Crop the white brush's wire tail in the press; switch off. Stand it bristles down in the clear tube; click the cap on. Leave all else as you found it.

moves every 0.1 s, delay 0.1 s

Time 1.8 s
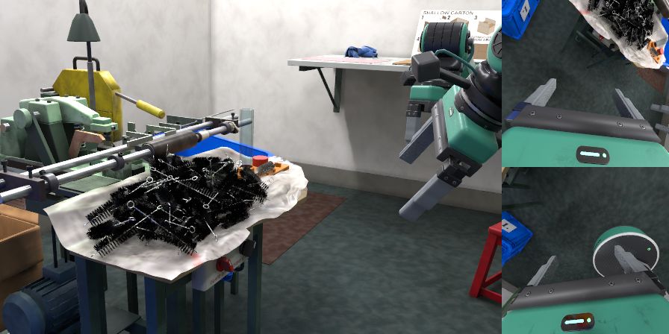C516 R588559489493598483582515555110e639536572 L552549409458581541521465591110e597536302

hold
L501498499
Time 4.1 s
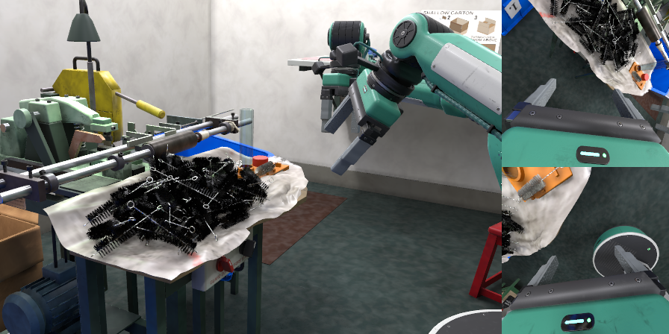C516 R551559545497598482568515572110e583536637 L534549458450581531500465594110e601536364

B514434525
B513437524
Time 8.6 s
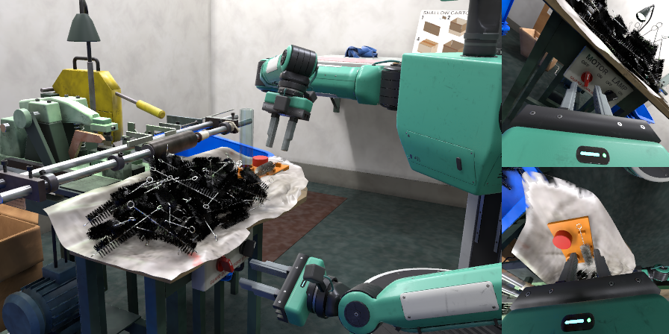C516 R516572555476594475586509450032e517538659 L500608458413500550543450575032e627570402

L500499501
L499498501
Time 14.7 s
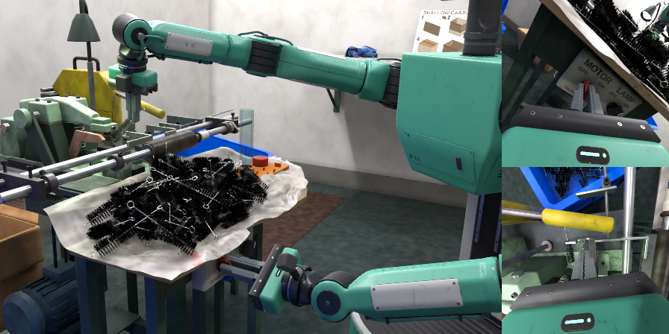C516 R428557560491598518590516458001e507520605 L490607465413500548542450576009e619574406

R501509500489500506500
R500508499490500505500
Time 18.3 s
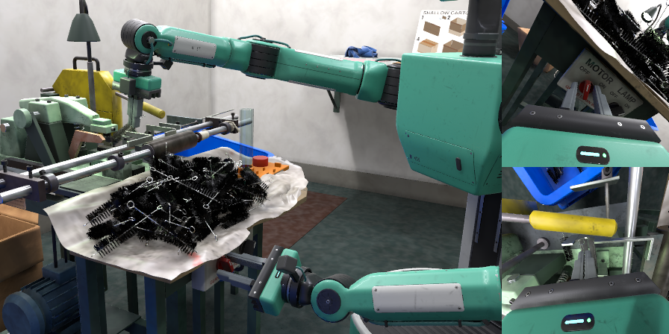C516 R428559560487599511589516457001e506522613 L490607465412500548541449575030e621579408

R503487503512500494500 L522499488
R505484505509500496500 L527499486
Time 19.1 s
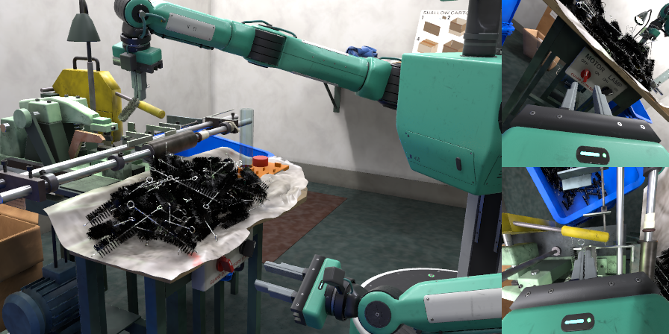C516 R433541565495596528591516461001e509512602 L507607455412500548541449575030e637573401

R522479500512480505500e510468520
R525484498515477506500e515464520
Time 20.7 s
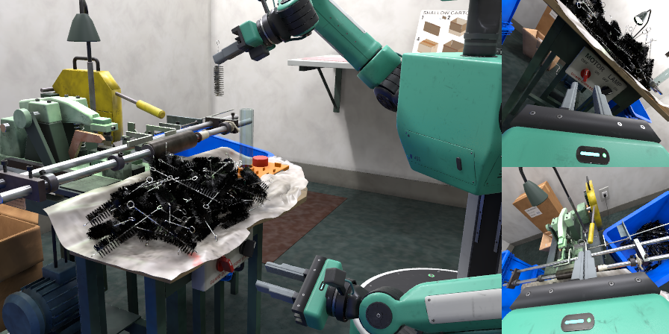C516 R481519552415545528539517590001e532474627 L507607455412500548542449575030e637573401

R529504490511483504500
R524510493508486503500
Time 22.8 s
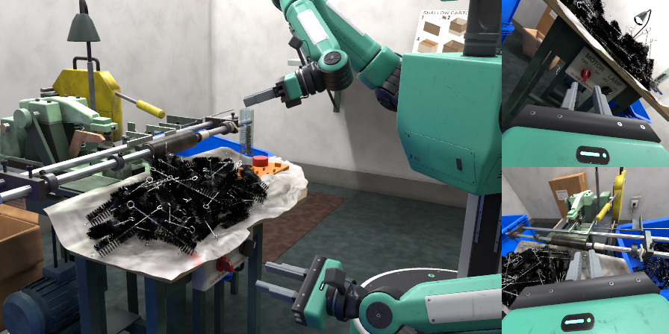C516 R497542547406535507508500600005e527477621 L507607455412500548542449575030e637573401

hold
hold
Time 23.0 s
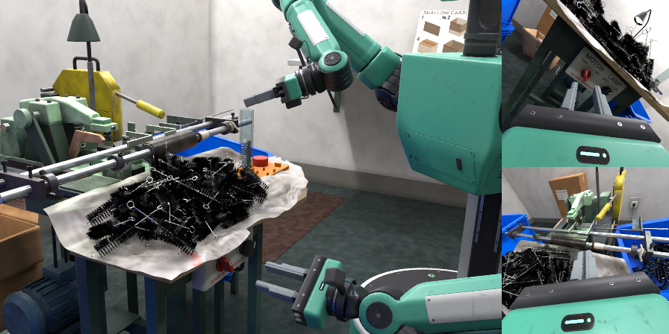C516 R497543547406535507507500600004e527477621 L507607455412500548542449575030e637573401

R500499501499500500517
hold
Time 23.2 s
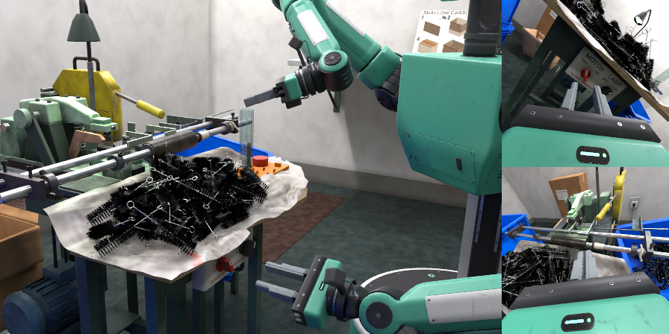C516 R497543547406535507507500600004e527477621 L507607455412500548542449575030e637573401

hold
hold
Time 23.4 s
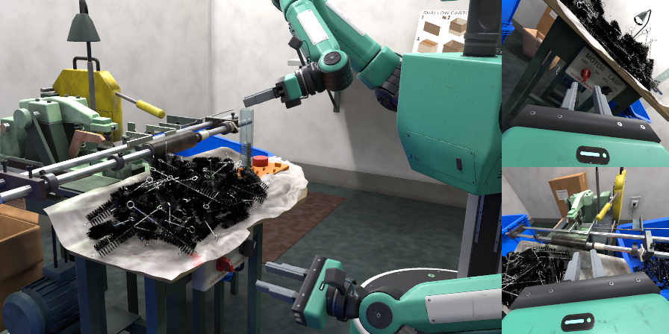C516 R497542547407535507507501600021e527477621 L507607455412500548542449575030e637573401

R507498501
R517495502
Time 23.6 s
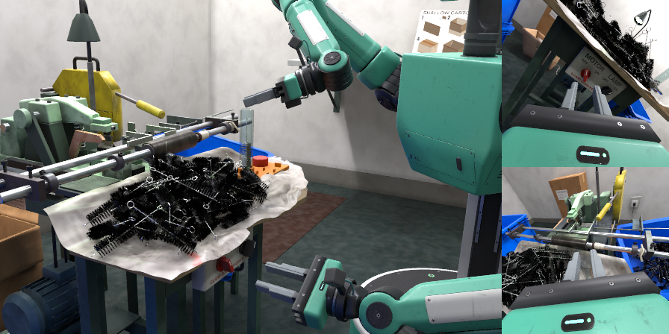C516 R497542547407535507507501600021e527477621 L507607455412500548542449575030e637574401

R521497506500500497500
R519506514500500491500
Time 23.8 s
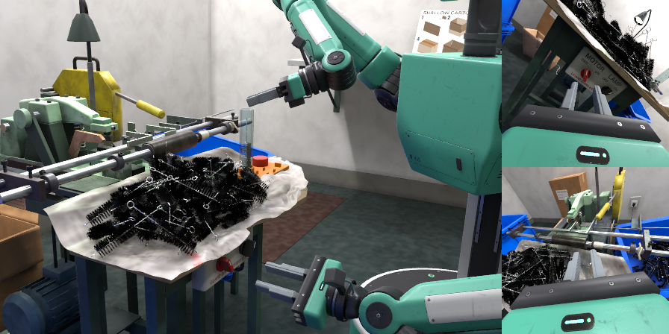C516 R500542547407535507507501600021e528476621 L507607455412500548542449575030e637574401

R514516521499500486500
R512520525498500484500
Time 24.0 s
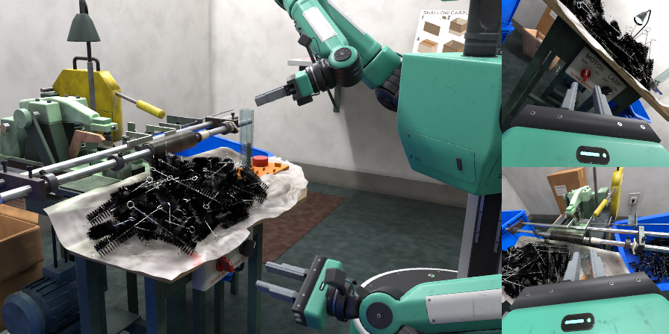C516 R504543550409540507507500600021e528476623 L507607455412500548542449575030e637573401

R511523524499500484538
R511525521499500483500
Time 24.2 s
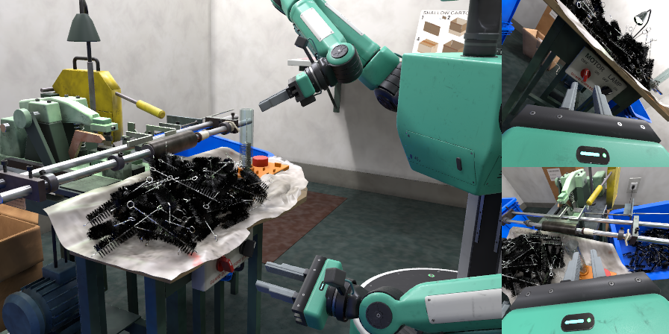C516 R507547555414551506507501600021e528479631 L507607455412500548542449575030e637573401

R509528517499500483500e496518527
R508533513499500484500e493520519
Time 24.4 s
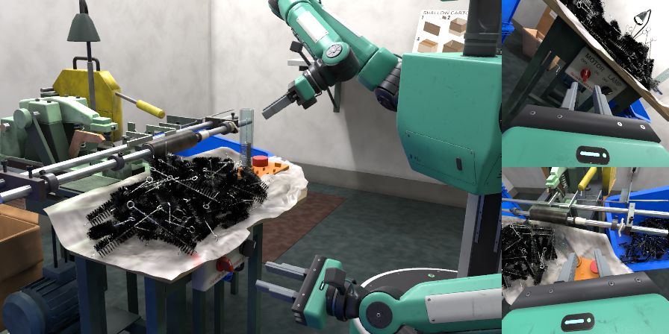C516 R509553559421562505507500600046e527483638 L507607455412500548542449575030e637573401

R507539508499500484500e490523512
R505542504499500484500e488525508
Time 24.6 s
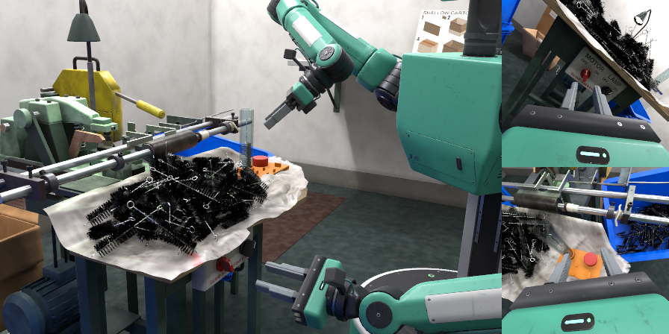C516 R511560562429571505507500600059e526487643 L507607455412500548542449575030e637573401

R503532501499500488500e490520504
R502515500499500494500e495509502
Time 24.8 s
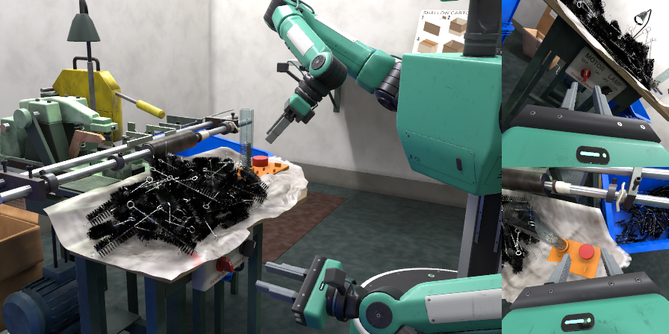C516 R512570563438579504507500600059e523493644 L507607455412500548541449575030e637574401

hold
hold
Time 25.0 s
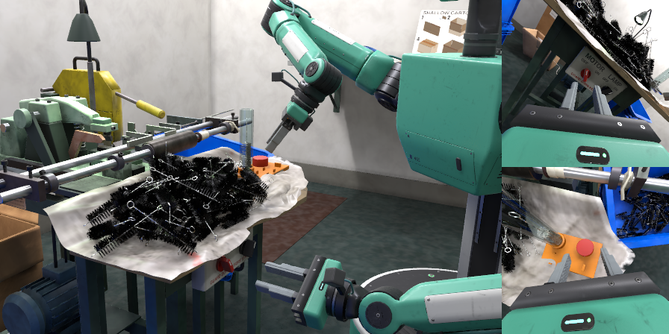C516 R512574563443582504507500600059e522495645 L507607455412500548541449575030e637574401

hold
R492508501
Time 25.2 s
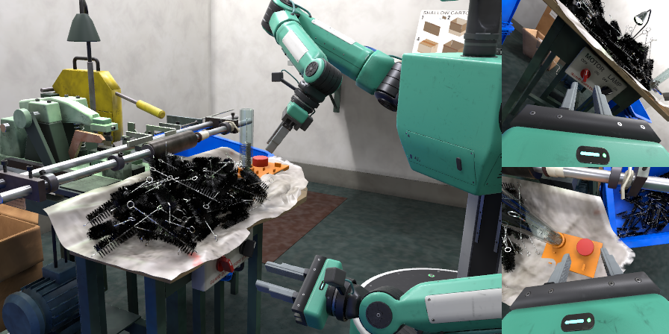C516 R512574563443582504507501600059e522495645 L507607455412500548542449575030e637574401

R485516502501500500500
R484518502
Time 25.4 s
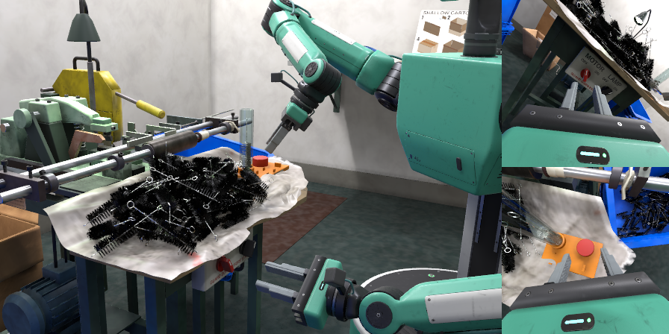C516 R511575563443582504507501600059e522496645 L507607455412500548542449575030e637574401

R488515502
R493510501
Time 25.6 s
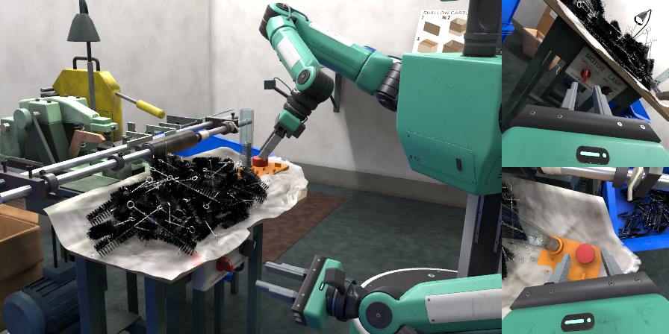C516 R507579563443582504507499600059e520499645 L507607455412500548541449575030e637574401

R497505501
R499501501
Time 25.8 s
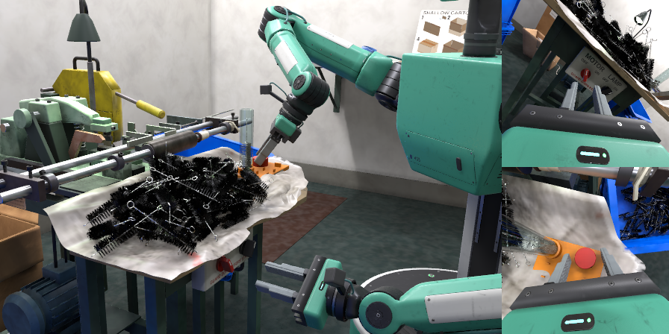C516 R505582563443582504507500600059e519500645 L507607455412500548541449575030e637574401

hold
hold
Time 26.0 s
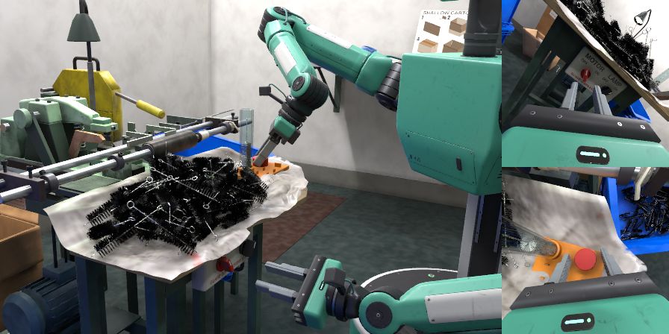C516 R504582564443582504507500600059e519501645 L507607455412500548542449575030e637574401

R501500500500500500468
hold
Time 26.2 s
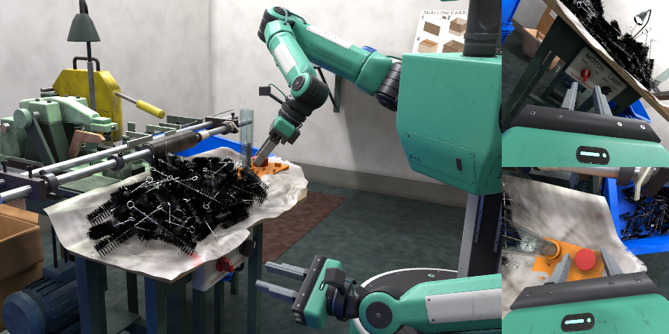C516 R504582563443582504507500600059e519501645 L507607455412500548542449575030e637574401

hold
R500499501
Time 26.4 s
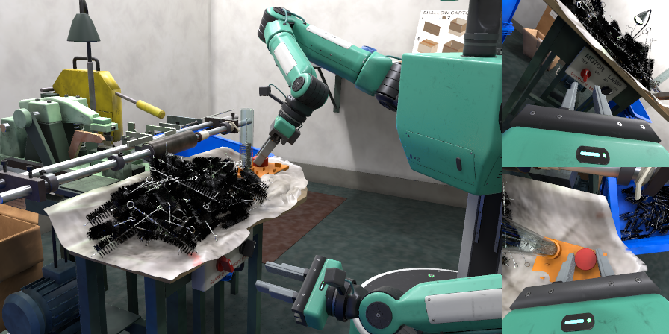C516 R505582563443582504507500600040e519501645 L507607455412500548542449575030e637574401

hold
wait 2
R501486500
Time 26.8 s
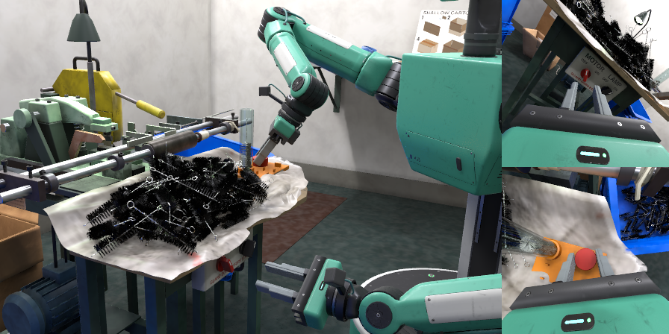C516 R504582563443582504507500600039e519501645 L507607455412500548542449575030e637574401

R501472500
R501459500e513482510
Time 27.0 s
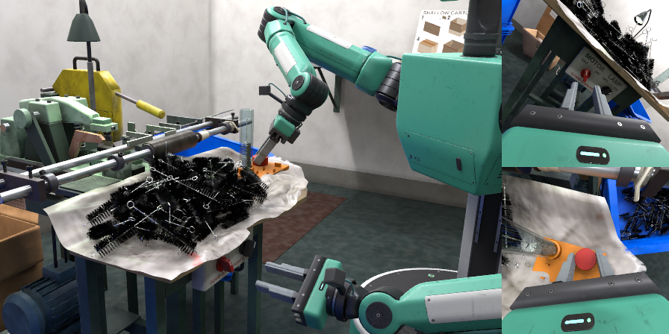C516 R504580563443582504507499600039e520500645 L507607455412500548541449575030e637574401

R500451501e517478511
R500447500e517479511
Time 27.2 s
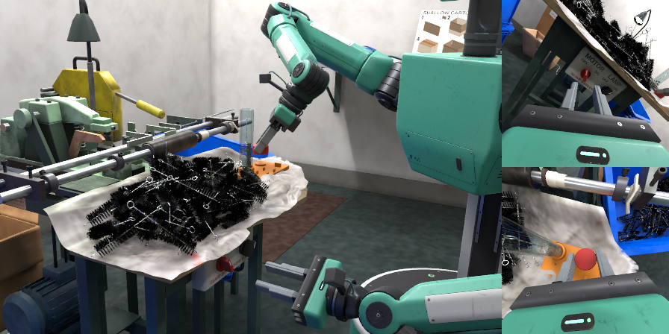C516 R505572563443582504507500600040e523496648 L507607455412500548542449575030e637573401

R500447500e516482509
R499449499e515483507
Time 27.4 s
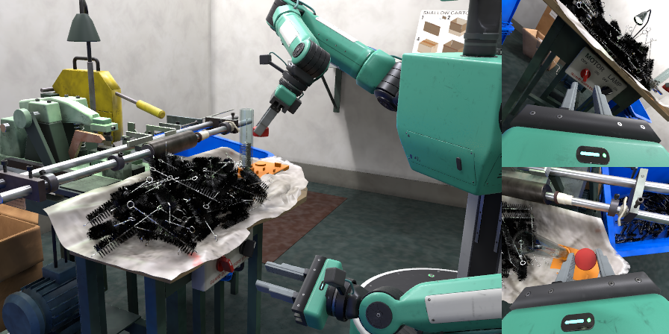C516 R505560563443582504507500600040e527491650 L507607455412500548542449575030e637573401

R498452497e512484502
R494464489e504486491
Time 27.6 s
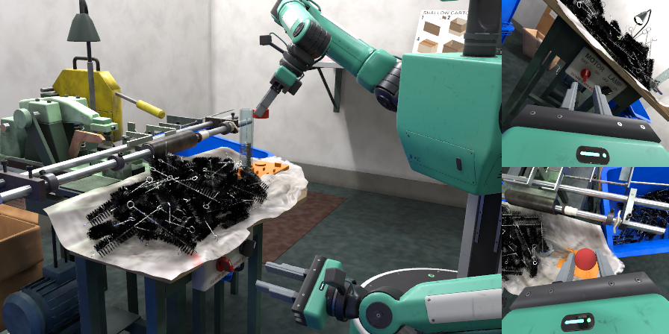C516 R504549563443582504507500600039e531488652 L507607455412500548542449575030e637574401

R489478479e497489479
R484492470e491492469
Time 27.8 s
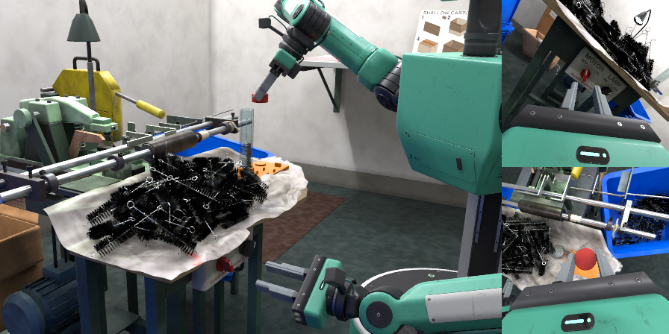C516 R503540561443582504507500600039e532484651 L507607455412500548542449575030e637573401

R482500467e488495466
R486505474
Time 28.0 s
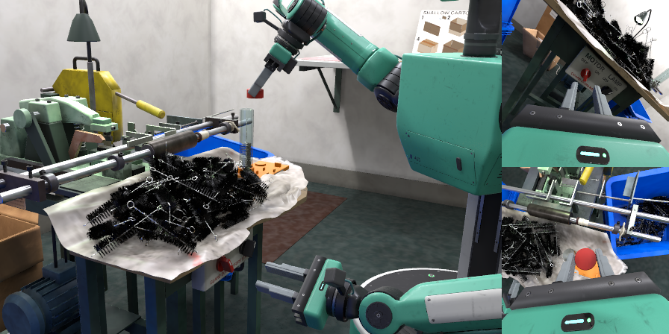C516 R500538555443582505507499600039e530482644 L507607455412500548541449575030e637574401

R493507485
R497505495
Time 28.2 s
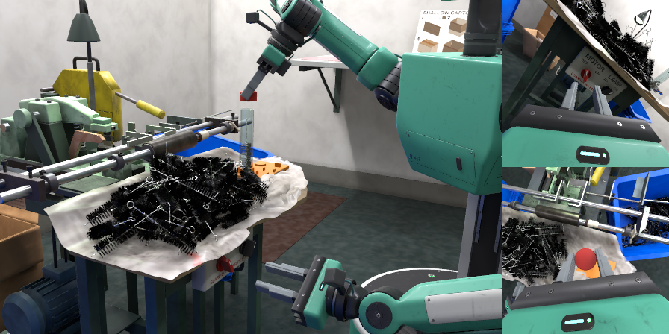C516 R496539548443582505507499600039e528482638 L507607455412500548541449575030e637573401

R499501500499500500500
hold
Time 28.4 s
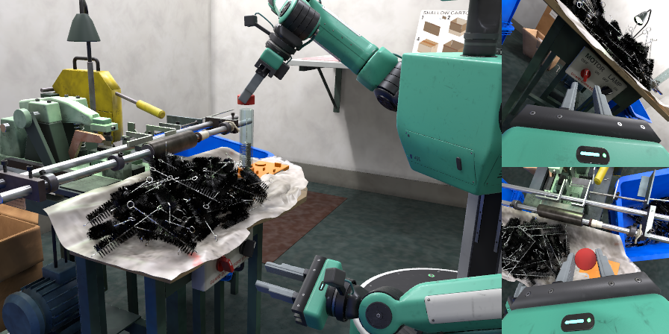C516 R495541547443582505507499600039e527482636 L507607455412500548542449575030e637573401

hold
R503502501
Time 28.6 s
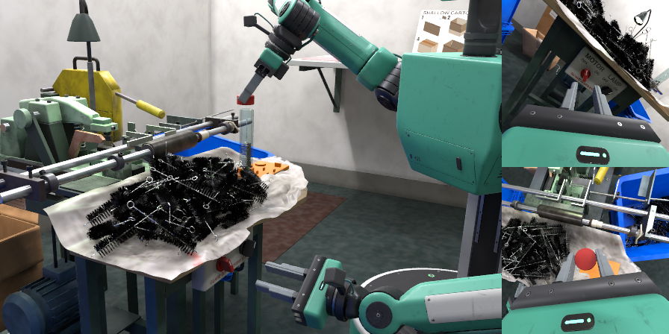C516 R495541547443582504507500600039e527482636 L507607455412500548542449575030e637573401

R504506502
R503508502
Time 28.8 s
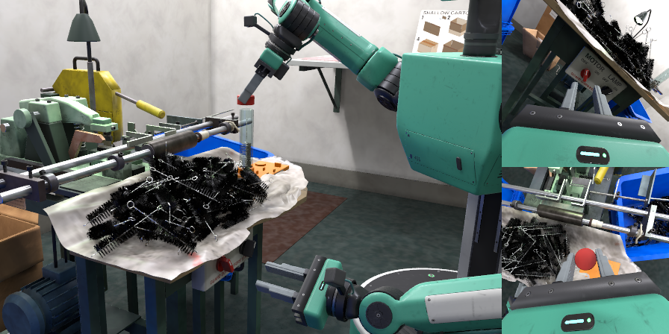C516 R496541547443582504507500600039e527482636 L507607455412500548542449575030e637573401

R502510501
R501511501
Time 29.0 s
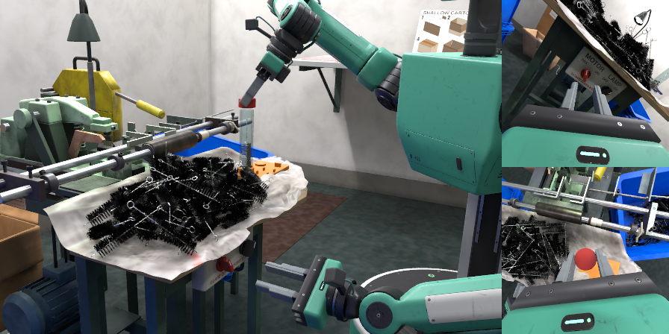C516 R496543547443582504507500600039e527483636 L507607455412500548542449575030e637573401

R501511501
R501508501
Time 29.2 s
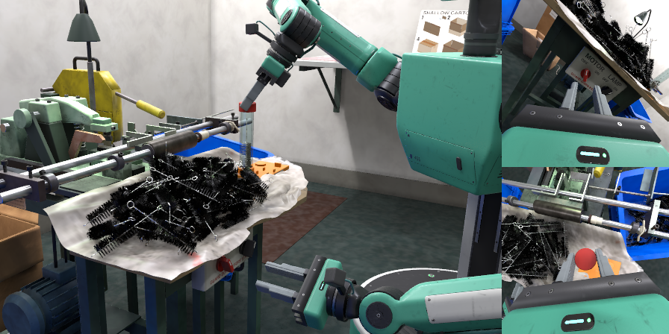C516 R496546547443582504507500600039e526484636 L507607455412500548542449575030e637573401

R500505500
R501504500
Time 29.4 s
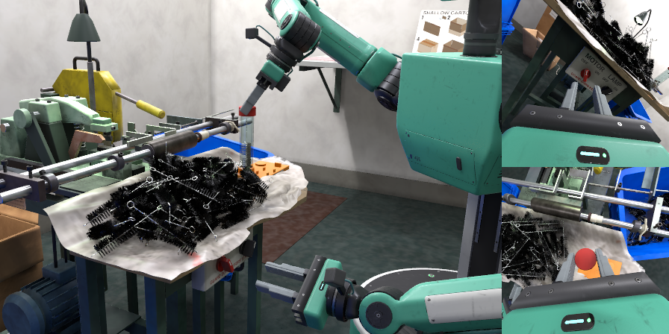C516 R496548547443582504507500600039e525485636 L507607455412500548542449575030e637573401

R501505501
hold
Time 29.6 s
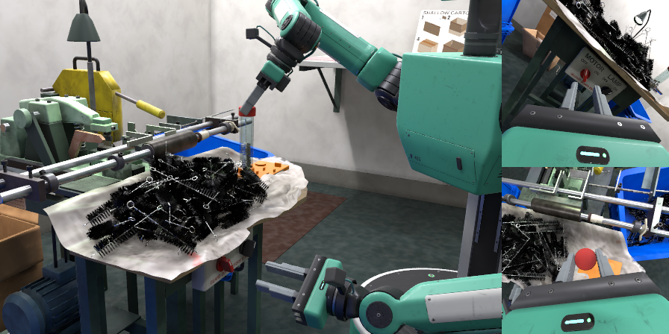C516 R496548547442582504507500600039e525485636 L507607455412500548542449575030e637573401

hold
R501502501
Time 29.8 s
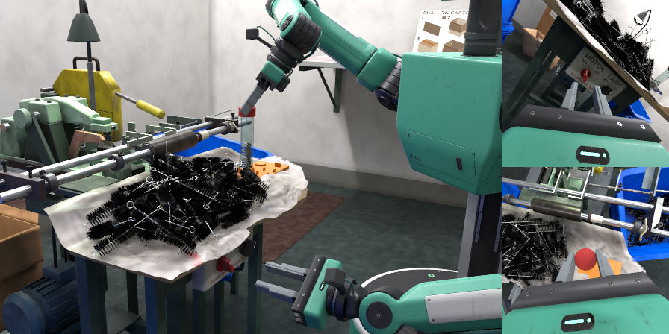C516 R496548547442582504507500600039e525485636 L507607455412500548542449575030e637573401

R501499501
R501498501
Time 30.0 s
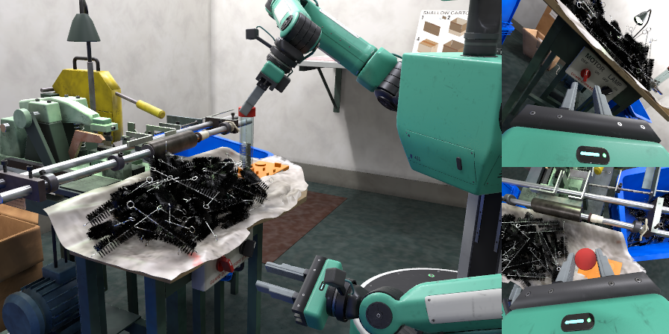C516 R496548547442582504507500600039e525485636 L507607455412500548542449575030e637573401

R501496501
hold
